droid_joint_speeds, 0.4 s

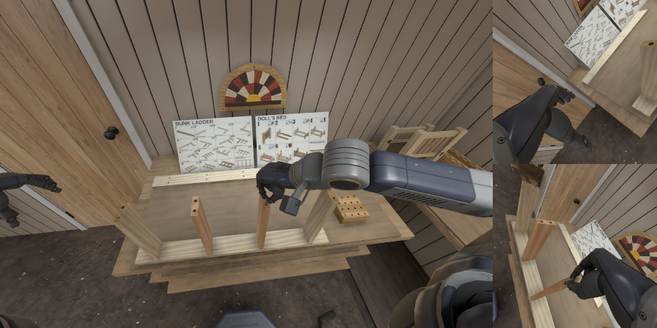R joints 56 94 -80 128 77 -61 35, 386 -81 1187, 4 4 -100, 74 67 6, 0, tips 15 38 124, 16 57 126, 6 44 68, -10 41 60, -22 40 54. L joints 84 65 -43 75 75 -95 -41, 419 548 1168, 0 0 -100, -95 30 0, 94, tips 15 8 124, 21 -102 126, 4 -101 125, -12 -102 121, -28 -100 105. Torso joints 727. Base. Head -4 45. Camera 114 -5 1591, 71 -5 -71, -7 -100 0

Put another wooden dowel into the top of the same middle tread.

[0.00, -0.03, -0.04, 0.01, -0.06, 0.02, 0.01, 1.00, 0.000, 0.000, 0.000, 0.000, 0.000, 0.000, 0.000, 0.000, 0.000, 0.000, 0.000, 0.000, 0.000, 0.000, 0.000, 0.00, 0.00, 0.00, 0.00, 0.00, 0.00, 0.00, 0.02, 0.000, 0.000, 0.000, 0.000, 0.000, 0.000, 0.000, 0.000, 0.000, 0.000, 0.000, 0.000, 0.000, 0.000, 0.000, 0.000, 0.000, 0.000, 0.000, 0.00, 0.00]
